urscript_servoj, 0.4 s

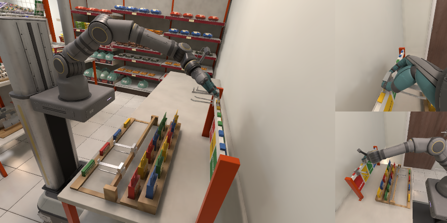R joints 12 45 31 66 92 -56 -24, 721 -54 1111, 81 0 -59, 0 -100 0, 15, tips 13 20 104, 12 57 105, 5 38 53. Torso joints 575. Base. Camera 650 -632 1313, -15 86 -48, 97 23 11
servoj([0.2102, 0.7777, 0.5338, 1.1512, 1.6084, -0.9824, -0.4105])
rq_move(208)
set_thumb([0.013, 0.020, 0.104])
set_index([0.012, 0.057, 0.105])
set_middle([0.005, 0.038, 0.053])
set_torso([0.575])
set_base([0.000, 0.000, 0.0000])

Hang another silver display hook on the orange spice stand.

servoj([0.1723, 0.8408, 0.5289, 1.0402, 1.6135, -1.0225, -0.4834])
rq_move(255)
set_thumb([0.014, 0.036, 0.100])
set_index([0.015, 0.041, 0.100])
set_middle([0.005, 0.038, 0.052])
set_base([0.000, 0.000, -0.0004])
